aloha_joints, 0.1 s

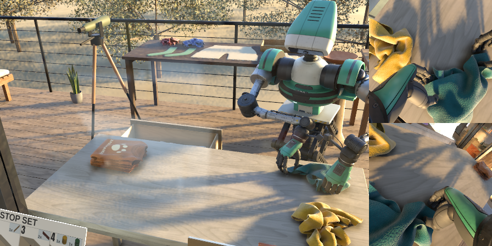R joints 71 2 -83 89 28 -103 112, 474 106 820, 1 12 -99, 86 -51 -6, 34, tips 15 22 124, 21 71 125, 4 71 125, -12 72 122, -27 74 109. L joints 70 59 -64 86 87 -81 16, 503 289 846, -54 -13 -83, -83 23 51, 40, tips 15 -19 124, 21 -74 125, 4 -74 125, -13 -75 122, -27 -77 110. Torso joints 221. Base. Camera 1800 550 1733, -70 -55 -45, -60 80 -4
[1.217, 1.028, -1.110, 1.496, 1.523, -1.412, 0.274, 0.42, 0.015, -0.019, 0.124, 0.021, -0.074, 0.125, 0.004, -0.074, 0.125, -0.013, -0.075, 0.122, -0.027, -0.077, 0.110, 1.238, 0.030, -1.449, 1.547, 0.493, -1.795, 1.954, 0.36, 0.015, 0.022, 0.124, 0.021, 0.071, 0.125, 0.004, 0.071, 0.125, -0.012, 0.072, 0.122, -0.027, 0.074, 0.109, 0.221, 0.000, 0.000, 0.000]

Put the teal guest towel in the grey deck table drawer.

[1.216, 1.030, -1.110, 1.498, 1.523, -1.411, 0.274, 0.32, 0.015, -0.025, 0.124, 0.021, -0.070, 0.125, 0.004, -0.069, 0.125, -0.013, -0.070, 0.122, -0.027, -0.073, 0.110, 1.238, 0.030, -1.450, 1.548, 0.492, -1.796, 1.955, 0.27, 0.015, 0.027, 0.124, 0.021, 0.067, 0.125, 0.004, 0.066, 0.125, -0.012, 0.066, 0.122, -0.027, 0.069, 0.109, 0.221, 0.000, 0.000, 0.000]
